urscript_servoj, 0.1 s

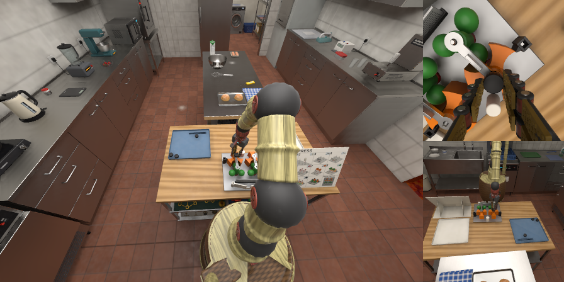R joints 28 11 39 98 0 32 38, 475 -235 964, 0 0 -100, 92 40 0, 30. Torso joints 306. Base. Camera 47 157 1792, 57 -26 -78, -42 -91 0
servoj([0.4886, 0.1906, 0.6749, 1.7079, 0.0008, 0.5614, 0.6668])
rq_move(197)
set_torso([0.306])
set_base([0.000, 0.000, 0.0000])

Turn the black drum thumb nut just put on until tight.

servoj([0.4883, 0.1909, 0.6749, 1.7101, 0.0051, 0.5603, 1.1785])
rq_move(255)
set_base([0.000, 0.000, 0.0003])
